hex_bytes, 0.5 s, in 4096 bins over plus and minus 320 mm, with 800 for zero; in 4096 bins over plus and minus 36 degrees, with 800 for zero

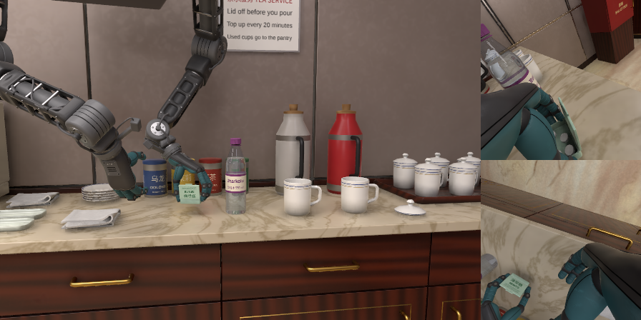R -247 163 944, 21 16 96, 1 99 -17, 66, tips 14 6 125, 21 87 126, 4 88 125, -12 88 122. L -146 262 1102, 3 99 -14, -99 5 14, 55, tips 16 -12 124, 20 -81 125, 4 -81 125, -13 -81 121. Base. Camera 317, 0 14 99, 100 0 0

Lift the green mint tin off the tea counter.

81083497B9908908884DA8008008008008008008008008008008008008D28EC6697C87FF93A95D800800800800800800800800800800800800800800800
